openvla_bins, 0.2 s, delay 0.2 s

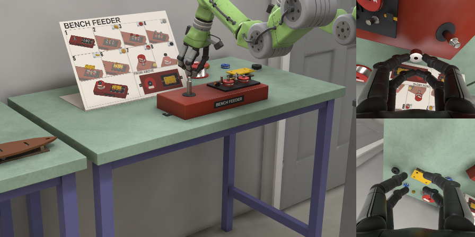R 344 -290 2090, -22 75 62, -44 49 -75, 31, tips 19 -24 147, 18 23 147, -18 24 147, -18 -23 147. L 37 -163 1840, -24 83 50, -61 27 -74, 22, tips 18 19 146, 18 -19 146, -18 -6 142, -18 6 142. Base. Camera 569, 0 -94 -33

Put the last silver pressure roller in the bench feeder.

128 128 128 128 128 128 62 128 128 128 128 128 128 128 128 128 128 128 128 155 121 134 129 146 137 15 128 128 128 128 128 128 128 128 128 128 128 128 128 128 128
